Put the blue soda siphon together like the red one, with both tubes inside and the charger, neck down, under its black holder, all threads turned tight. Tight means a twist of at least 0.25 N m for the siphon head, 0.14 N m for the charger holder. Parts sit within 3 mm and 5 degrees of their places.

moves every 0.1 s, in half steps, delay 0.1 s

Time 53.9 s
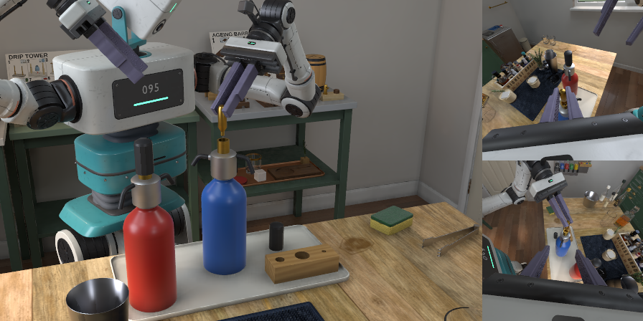C522 R449571528566575503504500400066e347567510 L487590525455563437419500558017e537606610

L502518499
L502524499
L500526500
L500526500
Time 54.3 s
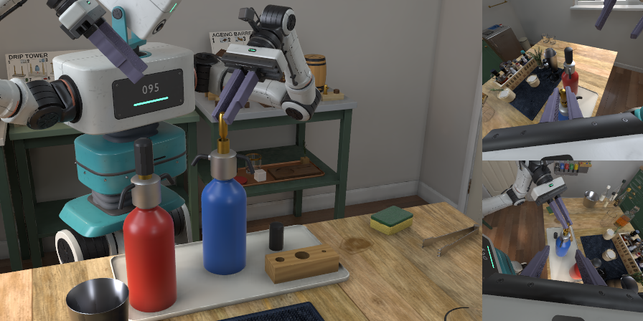C522 R449571528566575503504500400066e347567510 L488594525455563437419500558017e538609611

L500520500
L500512500500502500515
hold
hold
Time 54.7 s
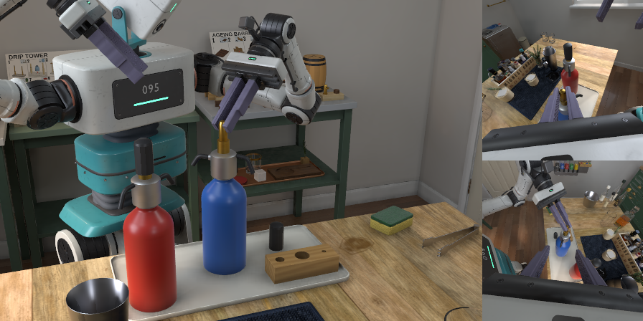C522 R449571528566575503504500400066e347567510 L488598525454563438419500559017e538612612

hold
hold
hold
L501498502
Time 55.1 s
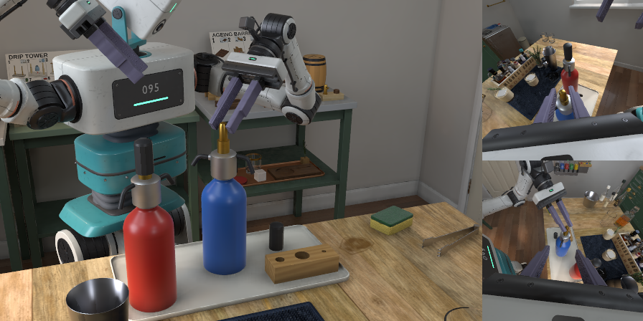C522 R449571528566575503504500400066e347567510 L488598525454563438419500559032e538612612

L506492508
L513486518
L524484531501498497500
L535492541501494497500
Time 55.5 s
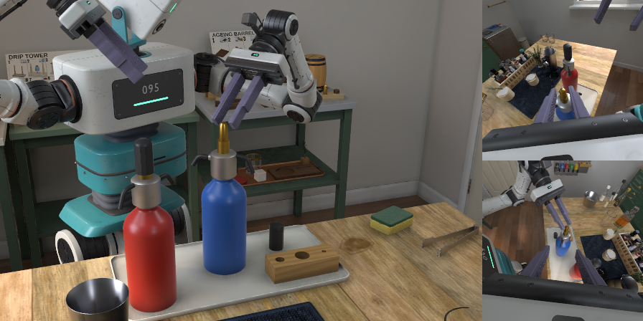C522 R449571528566575503504500400066e347567510 L490596527455564438419500559032e539611613

L545514547502490499500
L552542548503484501522
L555572544502480499500
L555594540504476498500e510564584
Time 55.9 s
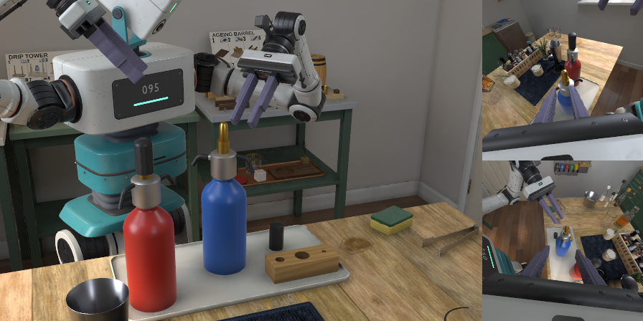C522 R449571528566575503504500400066e347567510 L500601537462564434414501551032e543614624

L552608537505476497500e501566589
L546614535505476497500e495560594
L542618535504474498500e487554600
L538618533504474500500e480548595
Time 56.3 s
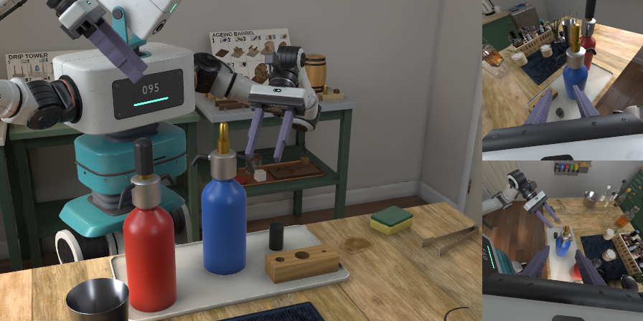C522 R449572528566575503505500400066e347567510 L511625545476567430406501534054e544628644

L532616529506476499500
L528612524506478499500
L521594516504482498500
L517572507502486499500
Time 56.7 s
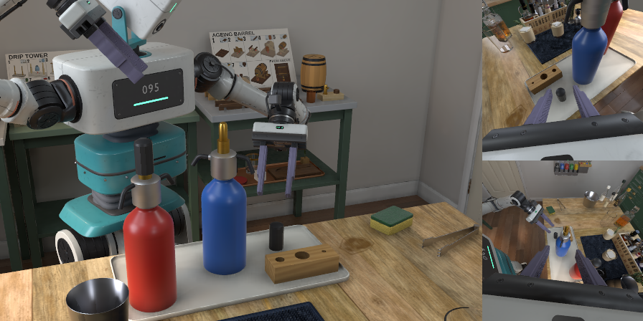C522 R449571528566575503504500400066e347567510 L518650551488569429401500516054e539637663

L509546500
L504526494502496499500
hold
L499502498
